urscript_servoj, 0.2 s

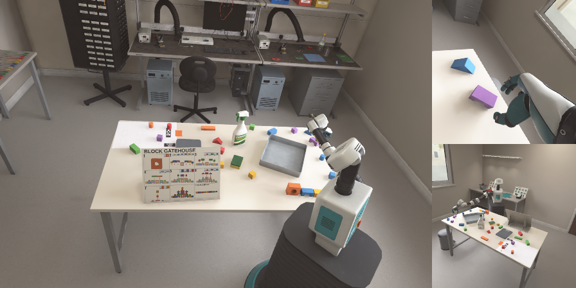R joints 44 55 55 7 -91 71, 397 -768 77, 0 0 -100, -25 -97 0, 52, tips 15 13 124, 24 80 125, 6 80 125, -10 40 66, -21 39 59. Torso joints 230. Base. Camera -35 984 1256, 47 -61 -63, -73 -67 10
servoj([0.7748, 0.9607, 0.9542, 0.1193, -1.5901, 1.2429])
rq_move(118)
set_thumb([0.015, 0.013, 0.124])
set_index([0.024, 0.080, 0.125])
set_middle([0.006, 0.080, 0.125])
set_ring([-0.010, 0.040, 0.066])
set_little([-0.021, 0.039, 0.059])
set_torso([0.230])
set_base([0.000, 0.000, 0.0000])

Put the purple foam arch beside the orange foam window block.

servoj([0.7688, 0.9635, 0.9616, 0.1250, -1.5934, 1.2466])
set_ring([-0.010, 0.041, 0.065])
set_base([0.010, -0.021, 0.0272])
